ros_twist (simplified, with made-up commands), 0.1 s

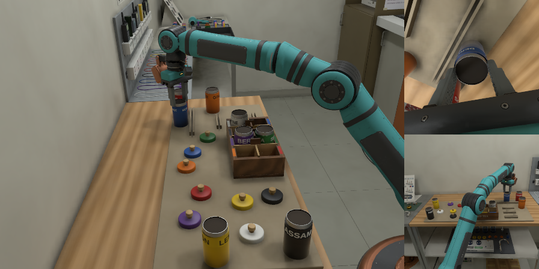R 973 -186 959, 0 0 -100, 45 89 0, 50. Camera 497 961 1466, 29 -84 -47, -95 -30 -5

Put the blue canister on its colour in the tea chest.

twist: {linear: {x: -0.002, y: 0.004, z: 0.061}, angular: {x: 0.00, y: 0.00, z: 0.00}}
gripper: {position: 0.040}
